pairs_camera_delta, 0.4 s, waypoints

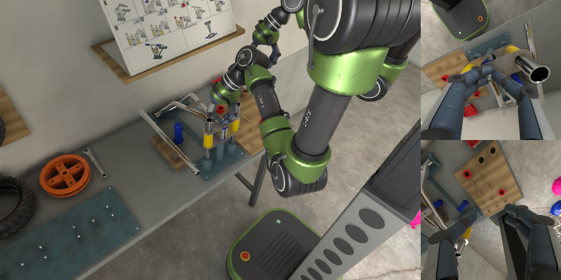R 181 -278 1096, -3 64 77, 98 -13 15, 48, tips 0 -33 145, 12 32 146, -12 32 146. L 40 -70 1011, -4 64 77, -99 10 -14, 1, tips 0 11 145, 12 -5 145, -12 -11 147. Base. Camera 960, 4 -64 -77

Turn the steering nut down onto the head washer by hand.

R: position x=+0 y=+0 z=+0 rotation rx=+0.3 ry=+0.1 rz=+0.0 grip=+1 thumb thumb_x=+0 thumb_y=+0 thumb_z=+0 index index_x=+0 index_y=+0 index_z=+0 middle middle_x=+0 middle_y=+0 middle_z=+0 | L: position x=+0 y=-2 z=+1 rotation rx=-2.1 ry=+36.1 rz=+43.1 grip=-1 thumb thumb_x=+0 thumb_y=-7 thumb_z=-2 index index_x=+0 index_y=+4 index_z=-2 middle middle_x=+0 middle_y=+8 middle_z=-3 | base forward=+0 left=+0 turn_left=+0.0
